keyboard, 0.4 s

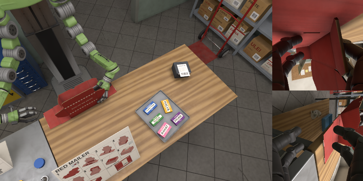R -662 1142 402, 76 52 38, 47 -85 24, 58, tips 19 -37 146, 18 37 147, -18 37 146, -18 -37 147. L -243 1125 520, -48 55 -68, 77 -11 -63, 56, tips 18 36 147, 18 -36 146, -18 -35 146, -18 36 146. Base. Camera 2009, 4 88 47, 100 -4 0

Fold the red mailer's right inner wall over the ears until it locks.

R> d16 f55 w4 i1 q1 l2 x1 L> x1
